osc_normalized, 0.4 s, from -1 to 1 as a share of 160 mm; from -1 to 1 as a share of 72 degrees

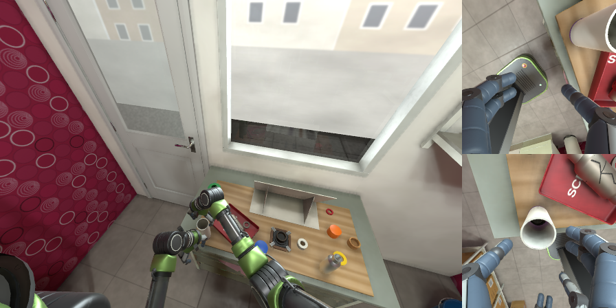R 509 184 186, 0 -1 -100, -19 -98 1, 75, tips 0 -47 145, 12 45 147, -12 45 146. L 371 189 164, 0 0 -100, 75 -67 0, 64, tips 0 41 146, 12 -40 147, -12 -40 147. Base. Camera 117 9 982, 75 6 -66, 8 -100 0

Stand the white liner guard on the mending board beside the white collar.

[0.002, 0.005, -0.006, 0.000, 0.000, 0.000, -0.20, 0.000, 0.000, 0.000, 0.000, 0.000, 0.000, 0.000, 0.000, 0.000, 0.000, -0.002, 0.001, 0.000, 0.000, 0.000, -0.02, 0.000, 0.000, 0.000, 0.000, 0.000, 0.000, 0.000, 0.000, 0.000, 0.000, 0.000, 0.000]
